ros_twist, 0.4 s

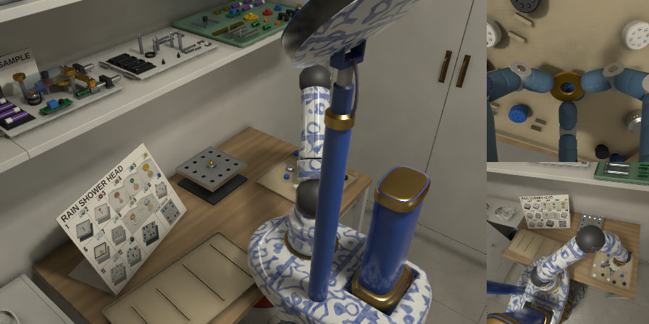R 292 -383 38, 0 0 -100, 100 -3 0, 28, tips 0 -23 132, 19 11 133, -18 11 132. Base. Camera -408 829 1118, 53 -61 -59, -76 -65 -2

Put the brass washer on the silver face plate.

twist: {linear: {x: 0.175, y: 0.133, z: 0.064}, angular: {x: 0.00, y: 0.00, z: 0.05}}
gripper: {position: 0.013}
thumb: {thumb_x: 0.000, thumb_y: 0.000, thumb_z: 0.000}
index: {index_x: 0.000, index_y: 0.000, index_z: 0.000}
middle: {middle_x: 0.000, middle_y: 0.000, middle_z: 0.000}
cmd_vel: {linear: {x: 0.000, y: 0.000}, angular: {z: 0.000}}
